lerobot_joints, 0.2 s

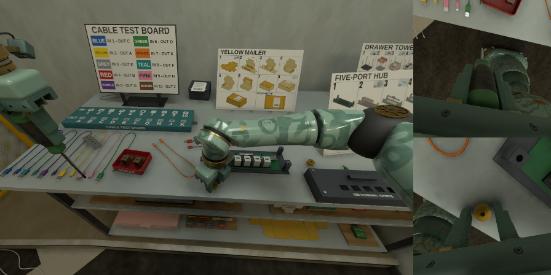R joints 99 13 -102 98 -121 93 8, 443 -6 18, 0 0 -100, 76 -65 0, 34. L joints 146 69 -110 120 162 -128 96, 382 322 264, 0 0 -100, -2 -100 0, 29. Torso joints 276. Base. Camera 175 4 466, 74 4 -68, 5 -100 0
{"right_j1.pos": 98.5, "right_j2.pos": 12.9, "right_j3.pos": -102.4, "right_j4.pos": 98.2, "right_j5.pos": -121.2, "right_j6.pos": 92.9, "right_j7.pos": 8.5, "right_grip.pos": 30, "left_j1.pos": 146.3, "left_j2.pos": 68.5, "left_j3.pos": -109.7, "left_j4.pos": 119.8, "left_j5.pos": 161.9, "left_j6.pos": -128.4, "left_j7.pos": 96.1, "left_grip.pos": 26, "t1.pos": 275.5, "forward.pos": 0.0, "left.pos": 0.0, "turn_left.pos": 0.0}

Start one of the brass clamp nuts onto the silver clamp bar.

{"right_j1.pos": 98.6, "right_j2.pos": 13.0, "right_j3.pos": -102.3, "right_j4.pos": 98.2, "right_j5.pos": -121.1, "right_j6.pos": 92.9, "right_j7.pos": 8.3, "right_grip.pos": 0, "left_j1.pos": 146.4, "left_j2.pos": 68.5, "left_j3.pos": -109.7, "left_j4.pos": 119.8, "left_j5.pos": 161.9, "left_j6.pos": -128.5, "left_j7.pos": 96.1, "left_grip.pos": 17, "t1.pos": 275.5, "forward.pos": 0.1, "left.pos": 0.0, "turn_left.pos": 0.0}
